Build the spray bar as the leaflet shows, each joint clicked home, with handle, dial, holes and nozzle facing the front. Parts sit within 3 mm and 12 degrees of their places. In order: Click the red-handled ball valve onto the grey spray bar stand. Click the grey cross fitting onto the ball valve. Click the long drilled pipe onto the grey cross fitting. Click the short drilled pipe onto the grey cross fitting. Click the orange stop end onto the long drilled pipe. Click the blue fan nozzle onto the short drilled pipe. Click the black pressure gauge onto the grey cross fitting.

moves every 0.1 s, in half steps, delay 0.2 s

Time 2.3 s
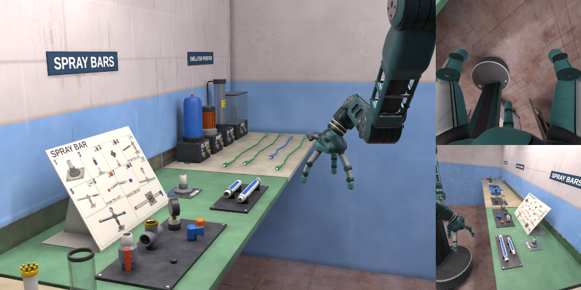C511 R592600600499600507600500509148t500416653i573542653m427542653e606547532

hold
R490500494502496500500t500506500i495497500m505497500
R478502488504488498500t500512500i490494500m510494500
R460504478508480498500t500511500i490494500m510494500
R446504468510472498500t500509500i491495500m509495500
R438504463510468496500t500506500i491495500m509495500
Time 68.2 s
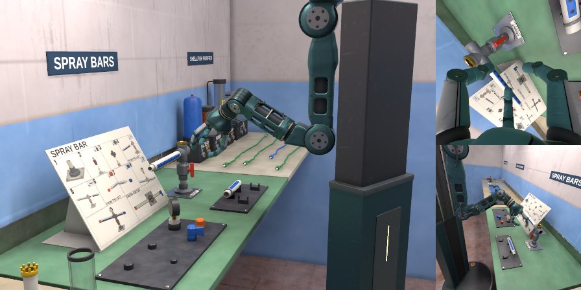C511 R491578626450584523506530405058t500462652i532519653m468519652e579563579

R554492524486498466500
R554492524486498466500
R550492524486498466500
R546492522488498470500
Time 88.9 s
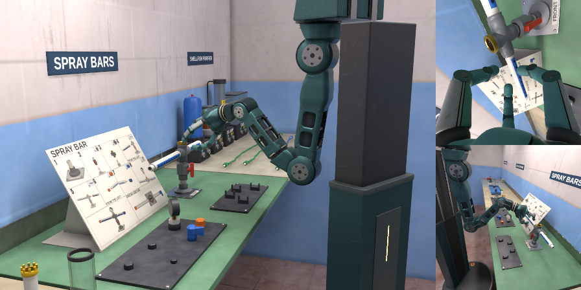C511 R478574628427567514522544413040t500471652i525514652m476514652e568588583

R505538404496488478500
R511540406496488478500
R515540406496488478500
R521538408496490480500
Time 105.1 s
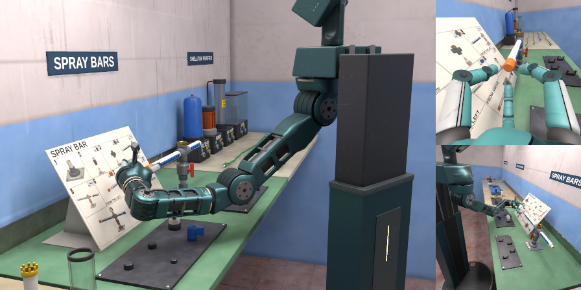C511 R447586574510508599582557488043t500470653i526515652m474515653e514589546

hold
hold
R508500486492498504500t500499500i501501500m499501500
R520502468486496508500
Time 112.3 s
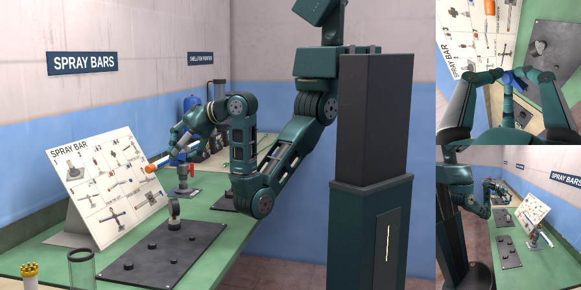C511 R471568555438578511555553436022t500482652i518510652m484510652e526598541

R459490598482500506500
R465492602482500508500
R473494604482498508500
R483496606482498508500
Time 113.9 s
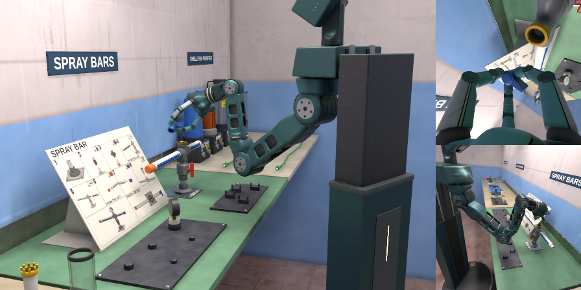C511 R465560644424558470549520415022t500482652i518510652m484510652e529593629

R537512600480500506500
R539516600480502508500
R541516598480502508500
R543518596480502508500
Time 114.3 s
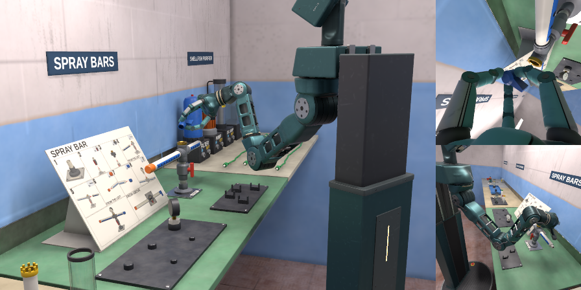C511 R473562665422549461549510413022t500482652i518510652m484510652e542592640

R545522596480502508500
R545530594478502508500
R543540590478502510500
R535558580474502510500
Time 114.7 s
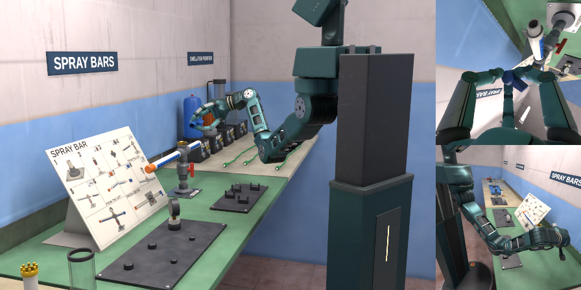C511 R482566686419537455548499412022t500482652i518510652m484510652e552588647

R527572568472504510500
R516578548474504508500
R508572526478504506500
R496548496486502504500
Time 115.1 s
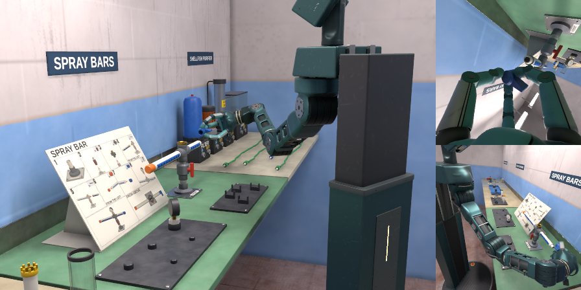C511 R489579702416521450548486413022t500482652i518510652m484510652e559582653

R490524476494502502500
R492506476t500528483i464480472m536480470
hold
hold
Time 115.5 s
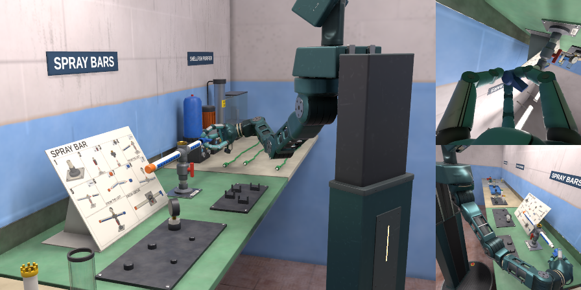C511 R488587701414514450547480414022t500482652i518510652m484510652e560584652

hold
R500500492
R498500484502500502500
R498500486
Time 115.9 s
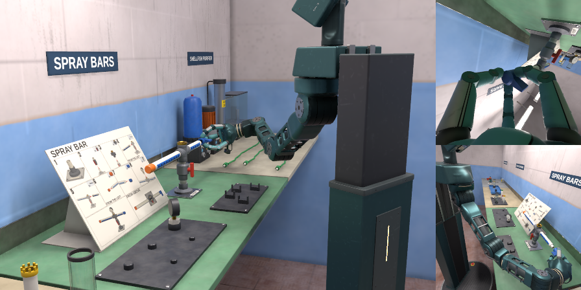C511 R488587701414514450547480414022t500482652i518510652m484509652e560586651

R500498494500498502500
Ri464480472m537480470
Ri464480472m537480470
Ri464480472m537480470
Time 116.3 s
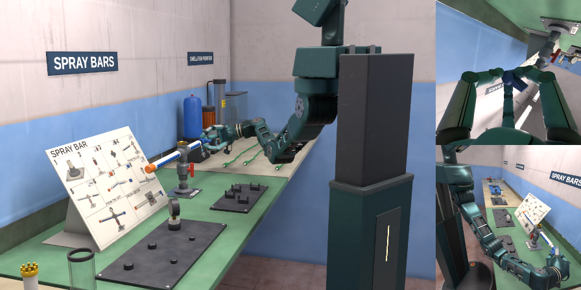C511 R488587698415513450548481414022t500482652i518510652m484509652e560589649

R498500496i464480472m537480470
R496500492i464480472m537480470
R496500490498502500500i464480472m537480470
R496500492i464480472m537480470
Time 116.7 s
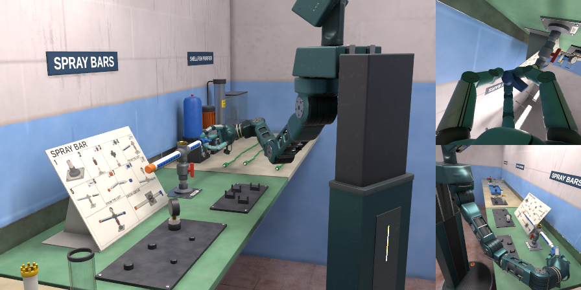C511 R488587698415513450548481414022t500482652i518510652m484509652e560589649

R496500490i464480472m537480470
R496500490i464480472m537481470
Ri464480472m537481470
R498498496i464480472m537481470
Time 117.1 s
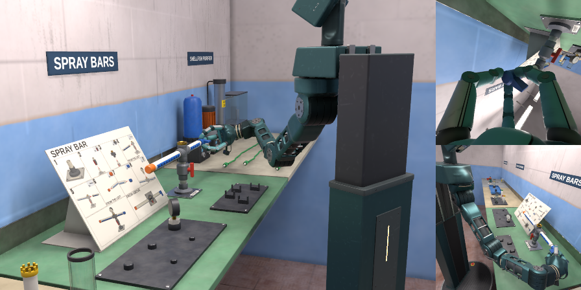C511 R487587696414513450547480414022t500482652i518510652m484509652e560591647

Ri464480472m537481470
Ri464480472m537481470
Ri464480472m537481470
R496498490i464480472m537481470
R494498482i464480472m537481470
R492498478i464480472m537481470
R490498474i464480472m537481470
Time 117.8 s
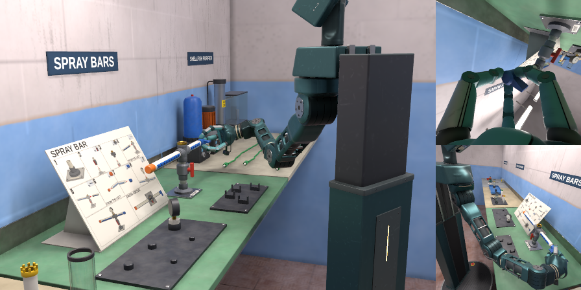C511 R487587695414513450547480414022t500482652i518510652m484509652e560592646

R488498472i464480472m537481470
R488498470i464480472m537481470
R488498470i464481472m537481470
R486498470t500530481m535480471
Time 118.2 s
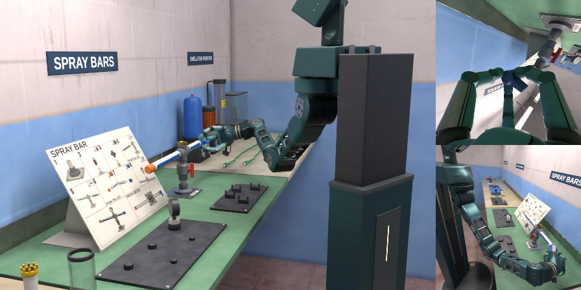C511 R486587693414513451546480413022t500482652i518510651m484509652e559595644

hold
hold
R490498478
R494498488
R496498498
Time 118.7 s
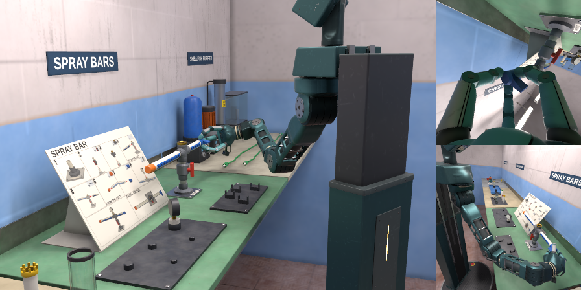C511 R486587693413513452545481413022t500482652i518510651m483510652e559596643

R500498504
R500498504
R502498504
R502498504
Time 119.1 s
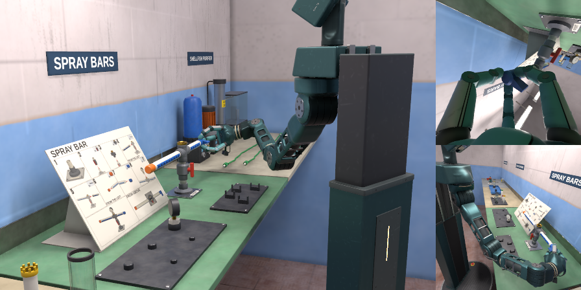C511 R486587693414513450547480414022t500482651i518510651m484509652e559593645

R502498504
hold
R502498502
R500500500t500522488i471484481m528484480
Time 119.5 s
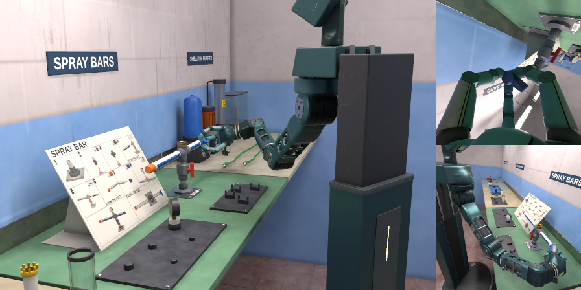C511 R486587694415513450548480414022t500482651i518510651m484509652e559593645

Rt500508497i489494495m511494495
Rt500499500i501500500m499500500
R500500500
Rt500499499i501501499m499501499
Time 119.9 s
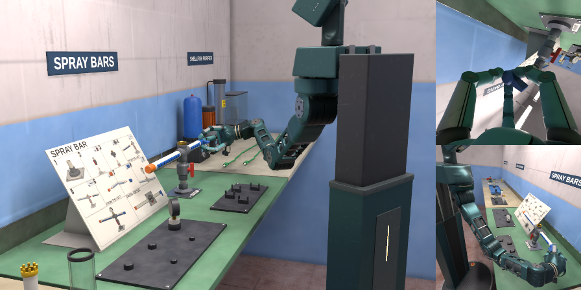C511 R486587694414513450547480414023t500481652i519511652m483510652e559593645

R498500500500498500500t500498499i501501499m499501499
Rt500494500i504503500m495503500
Rt500492501i507504501m493504501
Rm495503501
Ri502501500
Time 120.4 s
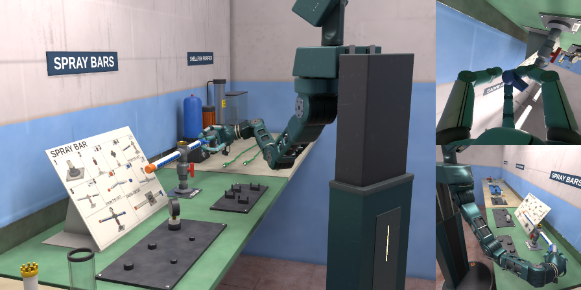C511 R486587694415513449548480414031t500477651i522513652m480512652e559593646

R504500500t500497500i501501500m497502500
R516498508
R530496518t500498500
R544492526
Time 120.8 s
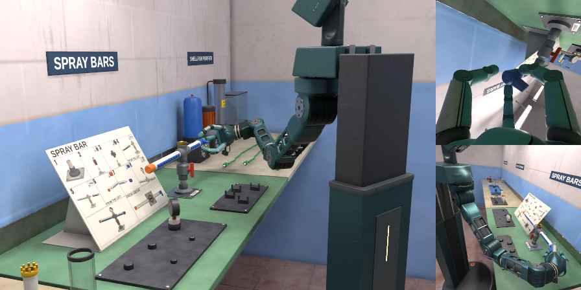C511 R486587694415513449548480414043t500471652i527515652m475515653e559593646

R550492528
R542492526
R530496518
R516498510
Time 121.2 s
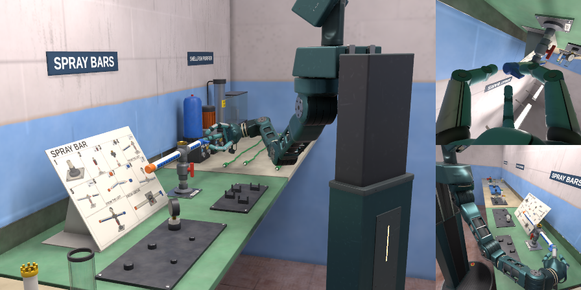C511 R495586698415513450548480414046t500469652i527516652m473516653e563589649

hold
hold
R500498500
R500494500
R500486500e500486500
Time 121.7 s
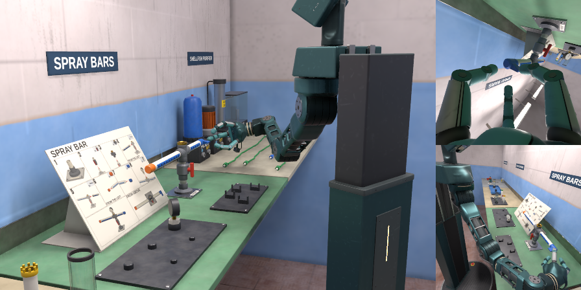C511 R499585701415513449548480414046t500469652i527516652m473516653e566587651

R500476500e500474498
R500468500e500466498
R500462498e500464500
R500452500e500460500
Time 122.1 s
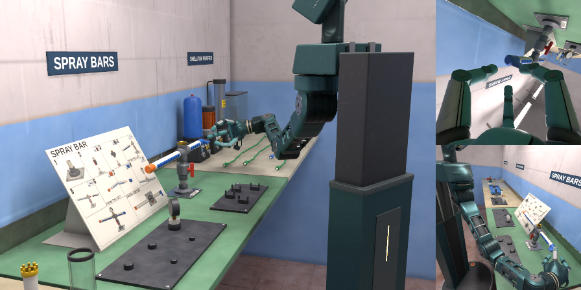C511 R499582701415513449548480414046t500469652i527516652m473516653e566584651

R500452500e500460500
R500460500e500462500
R500462500e500462500
R500460500e500462500
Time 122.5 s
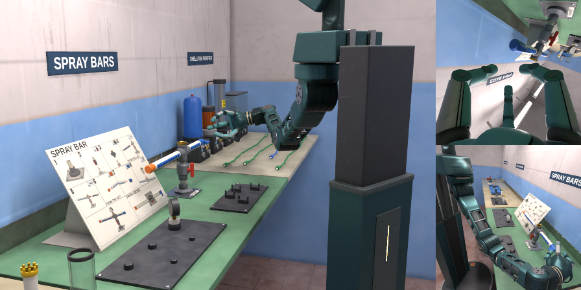C511 R499573701415513449548480414046t500469652i527516652m473516653e566576651

R500462500e500462500
R500464500e500462498
R500464500e500462498
R500460500e500462500
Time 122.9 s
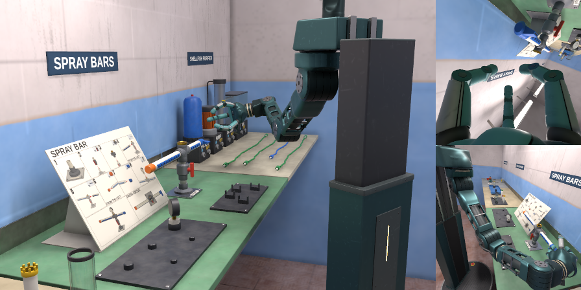C511 R499564701415513449548480414046t500469652i527516652m473516653e566568651

R500464500e500464500
R500464500e500464498
R500464500e500464498
R500462500e500462500
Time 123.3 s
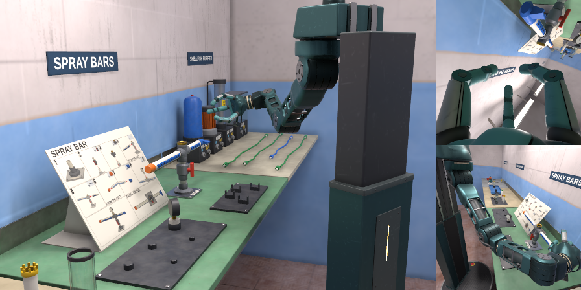C511 R499556701415513449548480414046t500469652i527516652m473516653e566559651

R500462500e500462500
R500462500e500462498
R500464500e500462498
R500462500e500462498
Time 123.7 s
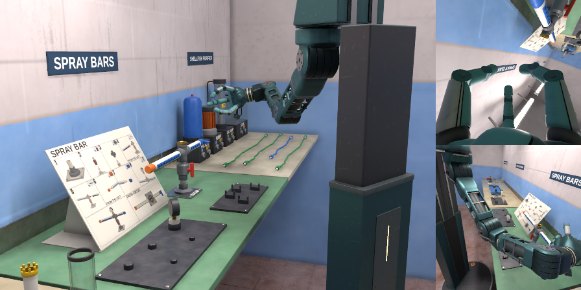C511 R499548701415513449548480414046t500469652i527516652m473516653e566551651

R500462498e500462498
R500458498e500460498
R500458500e500458500
R500458500e500460500
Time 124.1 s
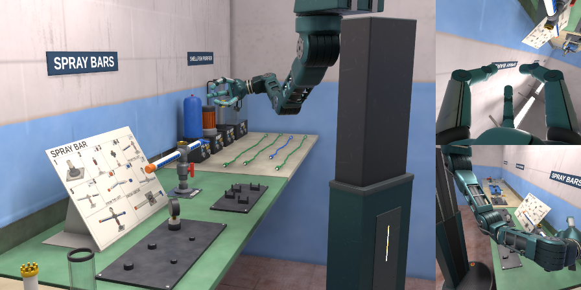C511 R499540701415513449548480414046t500469652i527516652m473516653e566543651

R500462500e500462500
R500464500e500462500
R500462500e500460500
R500464500e500460498
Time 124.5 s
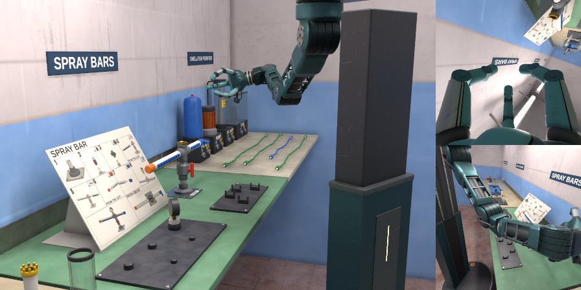C511 R499531701415513449548480414046t500469652i527516652m473516653e566534651

R500472500e500464498
R500484500e500476498
R500492500
hold
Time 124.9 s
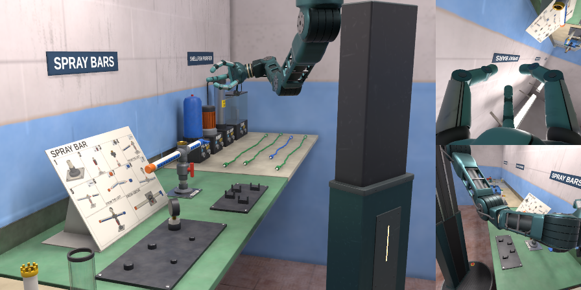C511 R499524701415513449548480414046t500469652i527516652m473516653e566526651

hold
hold
hold
R496510486492500496500t500495500i505503500m496503500
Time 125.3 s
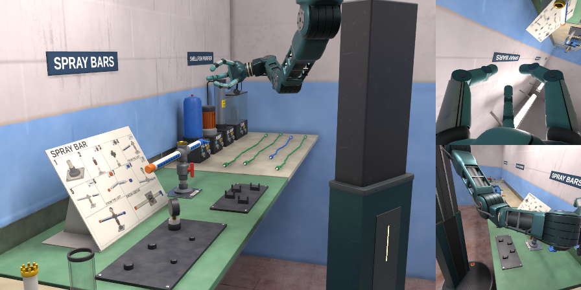C511 R499523701415513449548480414046t500469652i527516652m473516653e566525651

R492524472484502492500t500489500i509505500m491505500
R488540458478502490500t500488500i510506500m490506500
R484548448474502488500
R484552440468502484500
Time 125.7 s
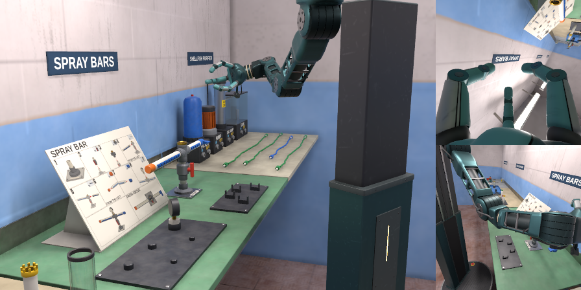C511 R498526697415512449546472416060t500461652i533519652m467519653e565528649

R483552436466502484500
R483552434468502484500
R483552434468504482500
R485550434468504482500
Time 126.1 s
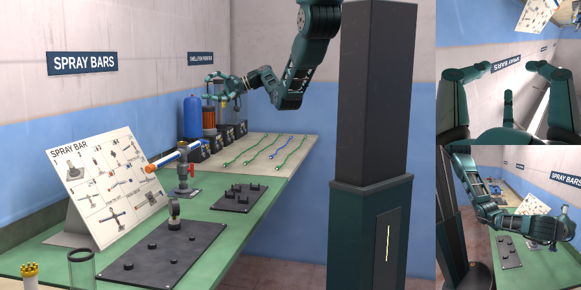C511 R495537684415509448540448425071t500456652i538522652m462522653e564538639

R485550432468504482500
R483548432468504482500
R483548430468504484500
R485546430468504484500
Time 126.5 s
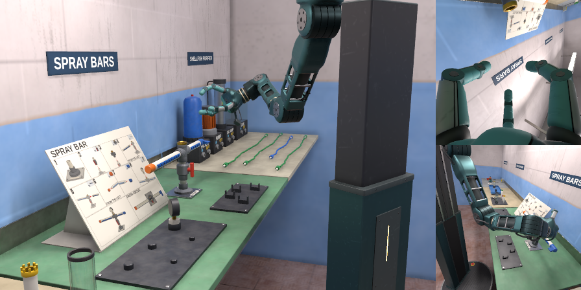C511 R491549670414508449529427439071t500456652i538522652m462522653e563547628

R487546430468504482500
R485546430468504482500
R485544430468504482500
R485544430468504480500
